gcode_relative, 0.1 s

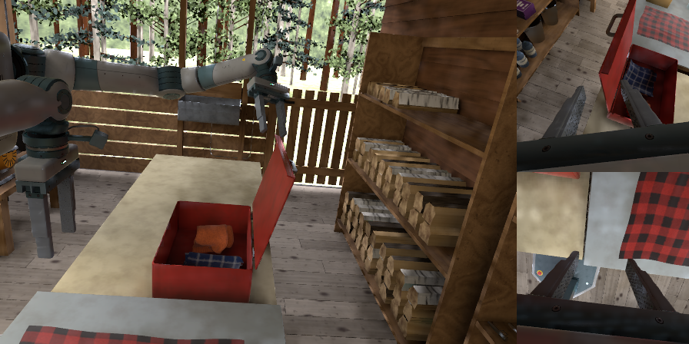R 421 -221 1002, 1 1 -100, 10 -99 -1, 80. L 791 289 1134, 21 -68 -70, -83 -50 23, 60. Base. Camera 806 -816 1386, -4 94 -33, 99 8 9

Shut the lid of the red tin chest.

T2 G91 G1 X0.3 Y0.3 Z-0.3
